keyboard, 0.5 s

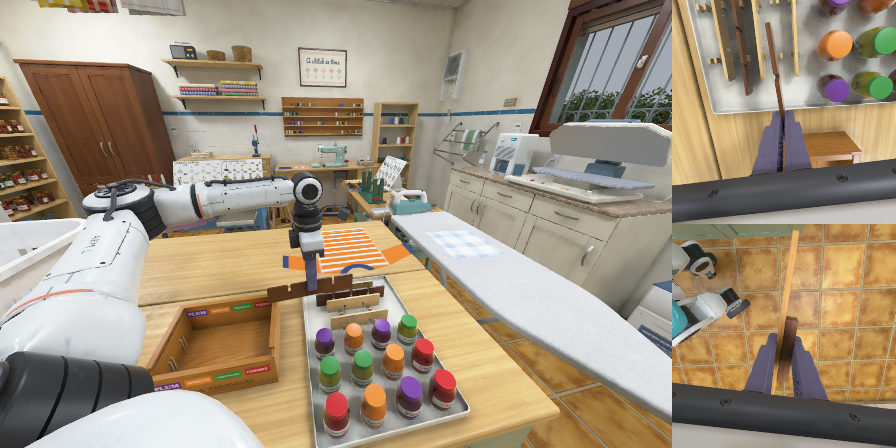R 402 244 -119, 0 100 0, 100 0 2, 19. L -64 388 469, 0 100 0, 27 0 -96, 4. Base. Head 46 25. Camera 540, 0 42 91, 100 0 0

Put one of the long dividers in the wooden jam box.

R> x19 L> a119 f4 s28 q3 x4
